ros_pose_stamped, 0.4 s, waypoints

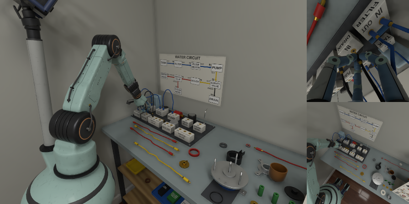R 535 266 87, 48 8 -87, 85 21 49, 7, tips 0 -10 146, 11 6 146, -11 5 146. Base. Camera -154 -593 590, 62 69 -38, 73 -68 -5
pose: {position: {x: 0.5353, y: 0.2657, z: 0.0865}, orientation: {x: 0.600, y: 0.759, z: 0.188, w: 0.169}}
gripper: {position: 0.0070}
thumb: {thumb_x: 0.0000, thumb_y: -0.0103, thumb_z: 0.1456}
index: {index_x: 0.0108, index_y: 0.0057, index_z: 0.1456}
middle: {middle_x: -0.0109, middle_y: 0.0052, middle_z: 0.1458}
base: {forward: 0.0000, left: 0.0000, turn_left: 0.000}

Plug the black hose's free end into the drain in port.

pose: {position: {x: 0.5370, y: 0.2647, z: 0.0767}, orientation: {x: 0.603, y: 0.758, z: 0.186, w: 0.167}}
gripper: {position: 0.0159}
thumb: {thumb_x: 0.0000, thumb_y: 0.0106, thumb_z: 0.1326}
index: {index_x: -0.0162, index_y: -0.0093, index_z: 0.1256}
middle: {middle_x: 0.0162, middle_y: -0.0097, middle_z: 0.1258}
